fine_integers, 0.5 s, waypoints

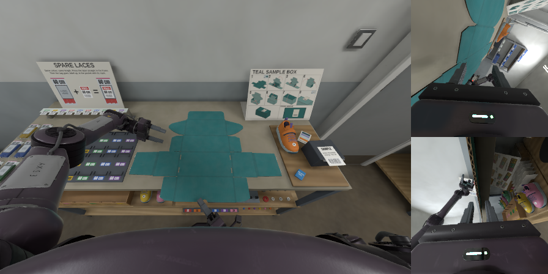R 269 21 852, 79 61 0, 0 0 -100, 26. L 574 228 928, -15 -93 -33, 24 -36 90, 60. Base. Head 0 52. Camera 130 1 1494, 61 0 -79, 0 -100 0
26919,2134,85247,-14504,7175,-7129,2600,57398,22774,92824,19146,1324,-3147,6034,0,0,0,-10,9081

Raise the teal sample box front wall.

29362,3949,85231,-14516,7169,-7135,2600,57418,22793,92799,19148,1324,-3150,6034,-4,-8,3,-17,9077
